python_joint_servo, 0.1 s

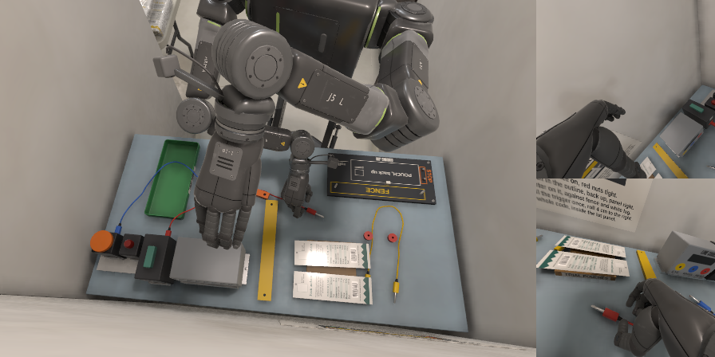R joints 58 4 -104 99 12 -80 124, 360 131 28, 5 33 -94, 99 -14 1, 13, tips 17 27 106, 17 67 108, 6 43 74, -10 40 66, -21 39 60. L joints 105 5 -56 64 54 -106 47, 562 14 527, 0 0 -100, -100 0 0, 96, tips 15 12 123, 21 -106 124, 4 -106 125, -13 -107 122, -28 -104 102. Torso joints 347. Base. Camera 682 132 971, -37 -14 -92, -34 94 -1
right.servo_j([1.010, 0.073, -1.820, 1.721, 0.217, -1.400, 2.157])
right.gripper.move(0.013)
right.move_thumb(0.017, 0.027, 0.106)
right.move_index(0.017, 0.067, 0.108)
right.move_middle(0.006, 0.043, 0.074)
right.move_ring(-0.010, 0.040, 0.066)
right.move_little(-0.021, 0.039, 0.060)
left.servo_j([1.826, 0.081, -0.976, 1.118, 0.941, -1.842, 0.824])
left.gripper.move(0.096)
left.move_thumb(0.015, 0.012, 0.123)
left.move_index(0.021, -0.106, 0.124)
left.move_middle(0.004, -0.106, 0.125)
left.move_ring(-0.013, -0.107, 0.122)
left.move_little(-0.028, -0.104, 0.102)
torso.move(0.347)
base.move(0.000, 0.000, 0.000)

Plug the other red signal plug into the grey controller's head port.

right.servo_j([1.002, 0.060, -1.818, 1.706, 0.215, -1.399, 2.156])
right.move_thumb(0.016, 0.027, 0.106)
